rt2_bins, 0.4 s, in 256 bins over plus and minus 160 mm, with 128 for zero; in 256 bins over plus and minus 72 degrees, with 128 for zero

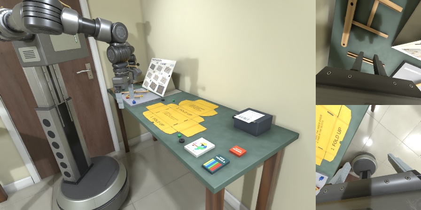R 552 -212 1000, 0 0 -100, 0 -100 0, 110. L 208 698 876, 0 0 -100, 80 -60 0, 29. Base. Camera 890 -866 1261, -26 89 -38, 97 24 -10

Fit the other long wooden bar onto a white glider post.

0 128 128 128 128 128 128 0 110 185 125 128 128 117 188 128 128 128
